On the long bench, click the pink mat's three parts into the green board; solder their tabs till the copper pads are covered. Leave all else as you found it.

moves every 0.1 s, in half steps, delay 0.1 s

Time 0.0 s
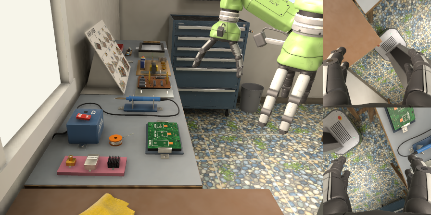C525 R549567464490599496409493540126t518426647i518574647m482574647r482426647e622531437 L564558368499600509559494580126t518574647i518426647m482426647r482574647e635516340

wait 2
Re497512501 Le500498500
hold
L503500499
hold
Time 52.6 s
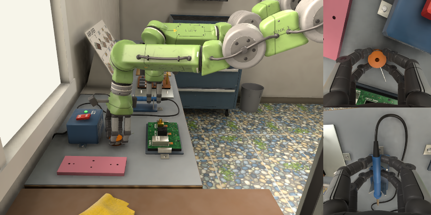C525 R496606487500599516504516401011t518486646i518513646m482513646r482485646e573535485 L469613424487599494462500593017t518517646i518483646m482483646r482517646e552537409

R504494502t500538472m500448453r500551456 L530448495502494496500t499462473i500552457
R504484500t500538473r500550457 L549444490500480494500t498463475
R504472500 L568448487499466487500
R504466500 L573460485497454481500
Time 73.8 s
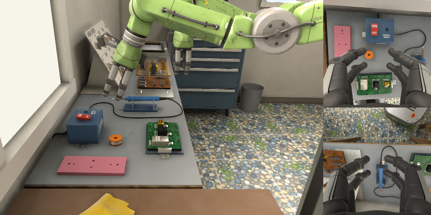C525 R520576488500599516506516401030t519477646i518523646m482523646r482477647e595533487 L468576430462592507498492600045t519530646i518469647m482470646r482530646e567527406

L504498502
R504498502
hold
hold
hold
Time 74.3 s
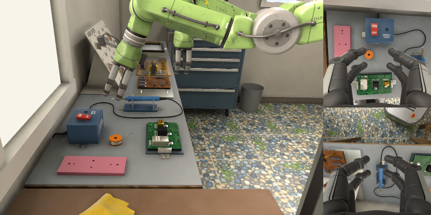C525 R521576488500599516506516401030t519477646i518523646m482523646r482477647e595533487 L469576430462592507498492600045t519530646i518469647m482470646r482530646e567527406

hold
hold
hold
hold
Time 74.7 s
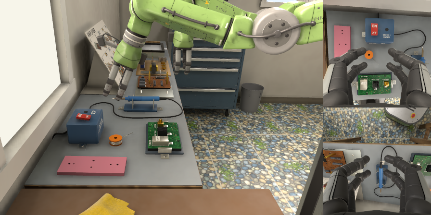C525 R521576488500599516506516401030t519477646i518523646m482523646r482477647e595533487 L469576430462592507498492600045t519530646i518469647m482470646r482530646e567527406

done
